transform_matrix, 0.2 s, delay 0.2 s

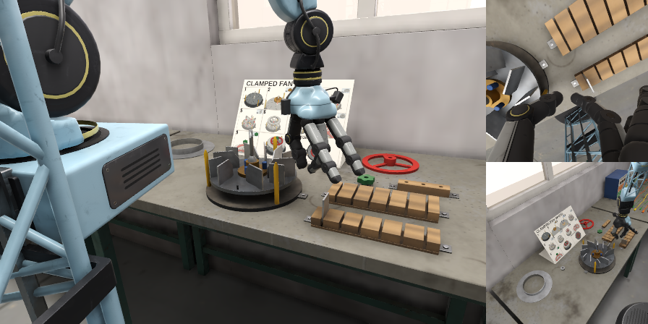R 458 -292 135, -1 -1 -100, -70 -72 1, 13, tips 0 -20 176, 30 125 157, 0 17 178, -30 123 158. Base. Camera -235 -378 400, 88 31 -35, 31 -95 -6
matrix: 0.716 -0.698 -0.008 0.458 -0.698 -0.716 -0.010 -0.292 0.001 0.013 -1.000 0.135; gripper: 0.013; thumb: 0.000 -0.020 0.176; index: 0.030 0.125 0.157; middle: 0.000 0.017 0.178; ring: -0.030 0.123 0.158
base: 0.000 0.000 0.000

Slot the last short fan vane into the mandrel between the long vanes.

matrix: 0.964 -0.267 -0.002 0.428 -0.267 -0.964 -0.006 -0.333 0.000 0.006 -1.000 0.105; index: 0.030 0.124 0.157; middle: 0.000 0.017 0.177; ring: -0.030 0.126 0.157
